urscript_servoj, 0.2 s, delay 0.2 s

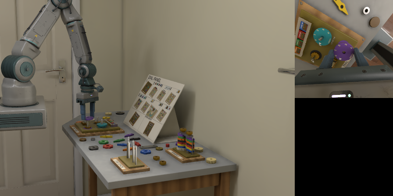R joints -37 32 -29 141 56 18 7, 369 61 87, 0 -1 -100, -76 -65 1, 53. Torso joints 563. Base. Camera 122 -1797 513, 28 94 -18, 96 -28 1
servoj([-0.6542, 0.5642, -0.5063, 2.4594, 0.9745, 0.3105, 0.1248])
rq_move(133)
set_torso([0.563])
set_base([0.000, 0.000, 0.0000])

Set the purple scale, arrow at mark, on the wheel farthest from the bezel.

servoj([-0.6575, 0.5816, -0.4979, 2.4574, 1.0222, 0.3067, 0.1184])
rq_move(156)
set_base([0.000, 0.000, -0.0003])
